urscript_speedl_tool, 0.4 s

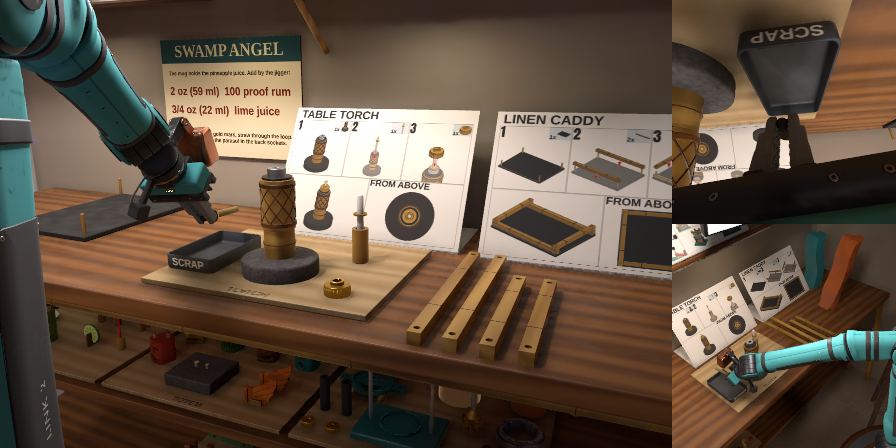R -237 259 1036, 29 74 60, -93 9 34, 11. Camera 364, 0 26 97, 100 2 0

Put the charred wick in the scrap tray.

speedl(in_tool([0.029, 0.018, 0.030, -0.01, 0.00, 0.14]), a=5)
rq_move(255)
